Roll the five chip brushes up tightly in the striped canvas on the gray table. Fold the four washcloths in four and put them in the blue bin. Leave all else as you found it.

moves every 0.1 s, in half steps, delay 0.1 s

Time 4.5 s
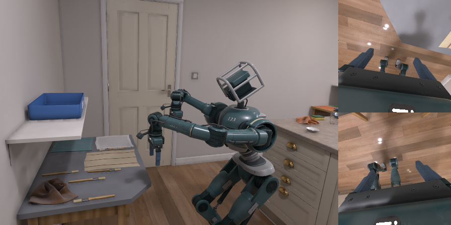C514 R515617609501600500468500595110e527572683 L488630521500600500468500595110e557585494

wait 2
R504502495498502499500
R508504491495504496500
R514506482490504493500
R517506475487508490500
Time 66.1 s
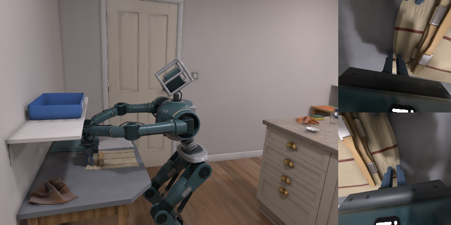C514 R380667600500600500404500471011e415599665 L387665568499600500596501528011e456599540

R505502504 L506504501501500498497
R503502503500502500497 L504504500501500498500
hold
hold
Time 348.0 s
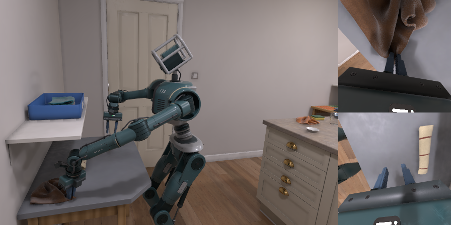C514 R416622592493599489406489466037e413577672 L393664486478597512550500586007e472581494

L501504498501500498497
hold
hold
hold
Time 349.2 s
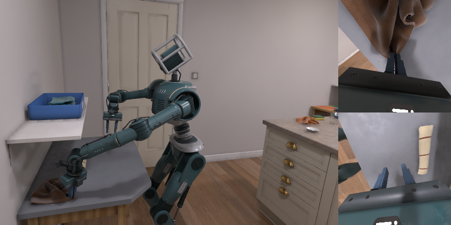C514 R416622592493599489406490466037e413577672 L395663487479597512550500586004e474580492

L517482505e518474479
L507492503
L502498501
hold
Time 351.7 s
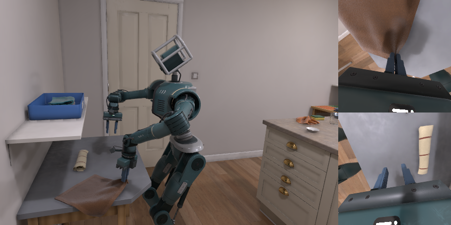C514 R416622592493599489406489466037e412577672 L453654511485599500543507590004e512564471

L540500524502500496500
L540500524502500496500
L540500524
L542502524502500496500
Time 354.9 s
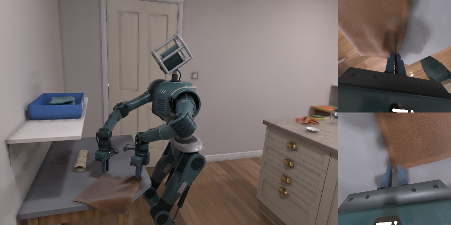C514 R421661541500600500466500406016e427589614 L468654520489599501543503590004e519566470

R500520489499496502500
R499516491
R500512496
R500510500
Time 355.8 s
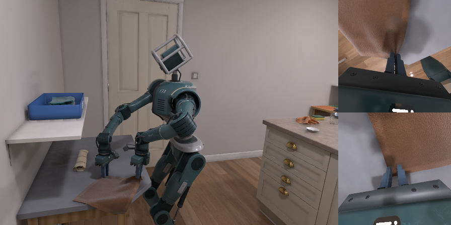C514 R421666538500600500469500405016e431592611 L468654520489599501543503590004e519566470

R504504532501512498500 L497508507499508497500
R503506538500514500500 L493508510499508497500
R504504541500516500500 L493508510499508497500
R511504546501520498500 L498510510499512497500
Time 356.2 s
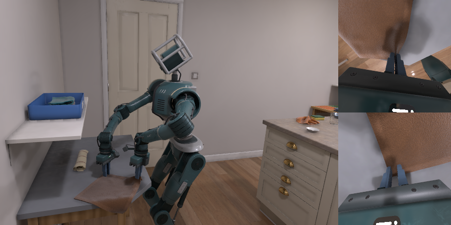C514 R421666543500600499463499407016e427593616 L467656521490600501547503588004e516566470

R516504550501522498500 L502512512499516497500
R519504552501524498500e478504547 L503512514502516496500
R522504551503524499500 L501510513502516496500
R525504550503524499500 L499508513501520498500
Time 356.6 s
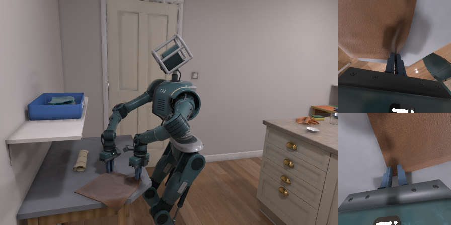C514 R424666552500600499449499414016e422594627 L467658524492600502555502583004e512567471

R529506549501524498500 L500508511499522497500
R532504548501524498500 L500508511499522497500
R532504548503524499500 L500506511499520497500
R532506548503526499500 L500506511499520497500
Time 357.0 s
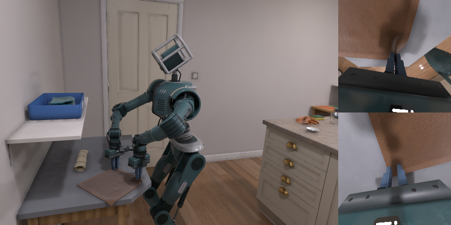C514 R430666562500600499435499424016e420596636 L467660526495600503567502574004e508568472

R532506548501526498500 L500506511499522497500e487512505
R534504549501524498500 L500508511499522497500e494520504
R532504548503524499500 L498508510499520497500
R529506545503522499500 L492506514499520497500
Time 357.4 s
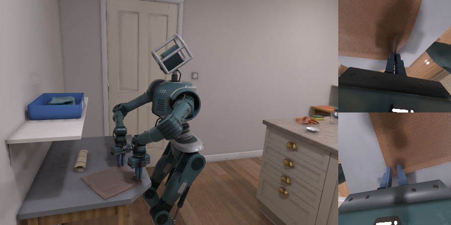C514 R436666571500600499423499437016e419598644 L467661528497600503578501563004e505570473

R525506543501520498500 L487504521499520497500
R522506544501520498500 L486504522498520499500
R522506544503520499500 L486504522498518499500
R522506544503520499500 L487504521498518499500
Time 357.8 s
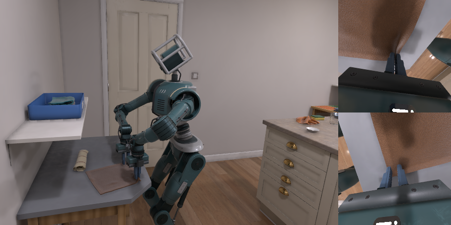C514 R442666580500600499414499449016e419600652 L465662532499600502586500550004e499572475

R522506544503520499500 L486506522498518499500
R522506544501520498500 L486506522498520499500
R522506540501518498500 L487504521498518499500
R514506528 L492506514
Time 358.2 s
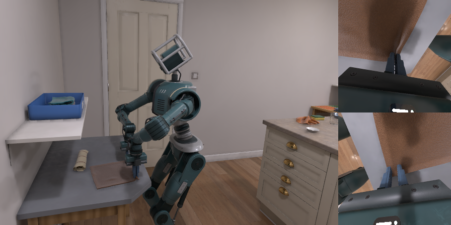C514 R446666588500600499408500462016e421602659 L462663537500600500592500538004e492573478

R507506514502504501500 L498510506500504500510
L502508501500502500505
L506504501500500500508
L508502501500500500500
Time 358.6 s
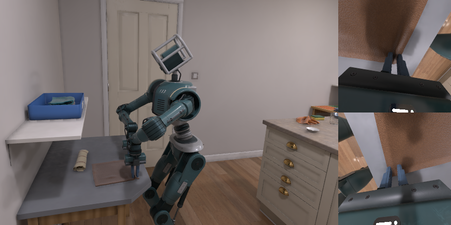C514 R448666591499600499406499466016e421603662 L461665539500600500594500534013e489574479

L508502501500500500515
L508502501
L508502501500500500506
L510502502
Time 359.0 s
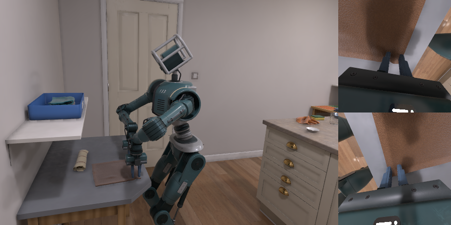C514 R448666591499600499406499466016e421603662 L463665539500600500594500533024e490574479

L508502501500500500506
L508502501
L507502503501498498507
L507502503
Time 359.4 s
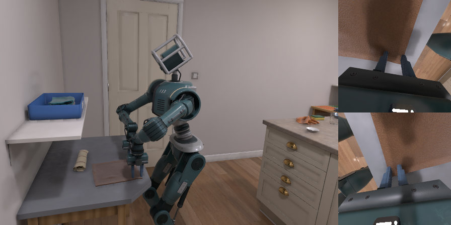C514 R448666591499600499406499466016e421603662 L464665539499600500594501533036e490574479

L506502502
hold
R501504503501500498503 L504500500
R499494502e493490497 L503492499
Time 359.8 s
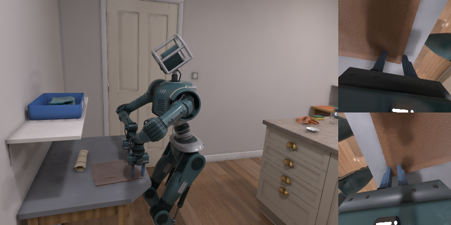C514 R448666591499600499406499466016e421603662 L465665540500600500594500534042e490575479

R498482499503500499504e492488494 L500480500
R497474497e492488494 L496472498
R492472494500500500510 L492472499
R469478485 L470480494
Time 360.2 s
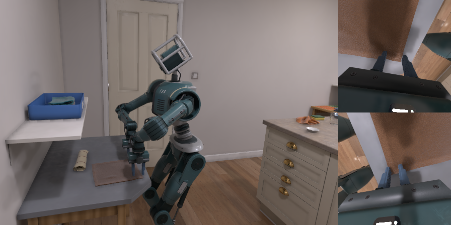C514 R448663591500600500406500466022e420601661 L465661540500600500594500534043e491573478

R445486477500500500512 L443488487e479480508
R436490473500500500500 L431492484
R436492471 L432492482
R444500474 L441500486
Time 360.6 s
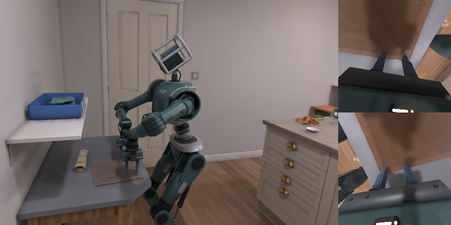C514 R438659587500600500406500466043e418597659 L456658537500600500594500534043e488569479

R453508478 L449510487
R457512479 L455514489
R460512481 L458512491
R475508487 L474508495
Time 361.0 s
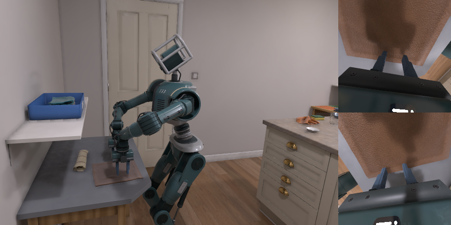C514 R427660582500600500406500466043e417596656 L444659534500600500594500534043e484569482

L490504498
hold
hold
R495508496500498500500 L501506494
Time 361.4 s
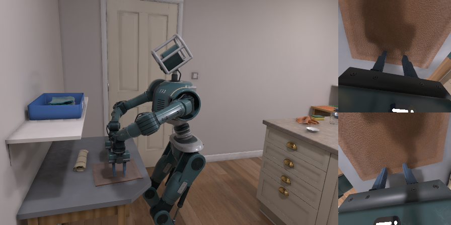C514 R424661580500600500406500466043e417596655 L441660534500600500594500534043e482570483

R492514488500496500500 L498512488500496500500
R489516485500496500500 L497516488500494500500
R489514485500496500500 L498516488500494500500
R495512491 L499514493
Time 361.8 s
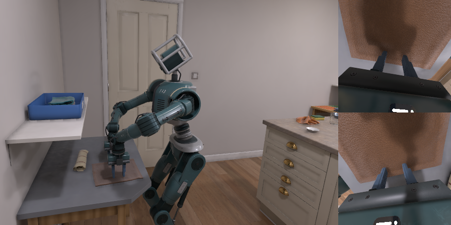C514 R423664578500600500407500464043e417596653 L440662532500600500593500536043e483571483

R499510497500498500500 L499512497
R500510500 L500510500
R500510500 L500508500
L500506500
